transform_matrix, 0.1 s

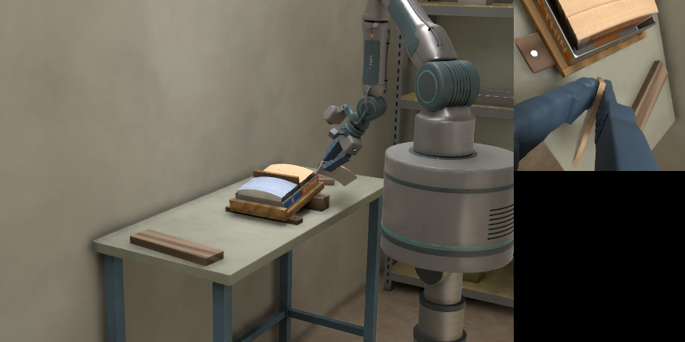R 509 -40 117, 55 23 -80, 82 -36 45, 5. Camera -1168 1606 704, 75 -61 -25, -63 -77 1
matrix: 0.185 0.817 0.546 0.509 0.903 -0.360 0.233 -0.040 0.387 0.450 -0.805 0.117; gripper: 0.005

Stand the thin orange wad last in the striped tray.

matrix: 0.561 0.680 0.471 0.542 0.726 -0.678 0.115 -0.010 0.398 0.278 -0.874 0.148; gripper: 0.000
